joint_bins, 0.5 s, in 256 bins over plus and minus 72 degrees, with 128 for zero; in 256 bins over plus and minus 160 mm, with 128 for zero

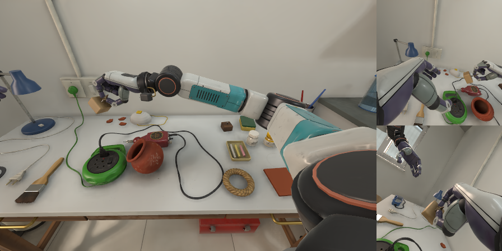R joints 61 65 -46 111 75 -23 13, 623 -184 1001, 50 50 -71, 64 34 69, 0, tips 15 36 105, 20 57 104, 7 32 70, -8 29 64, -17 31 57. L joints 115 37 -98 77 -47 46 -157, 646 26 1070, -27 -67 -69, -93 37 0, 72, tips 15 -4 122, 21 -91 122, 4 -91 123, -12 -91 119, -28 -92 103. Torso joints 280. Camera 139 -63 1202, 57 -59 -57, -72 -70 0

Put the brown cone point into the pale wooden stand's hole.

122 107 142 115 188 117 44 0 128 128 128 128 128 128 128 128 128 128 128 128 128 128 128 128 128 128 128 128 128 128 197 128 128 128 128 128 128 128 128 128 128 128 128 128 128 128 128
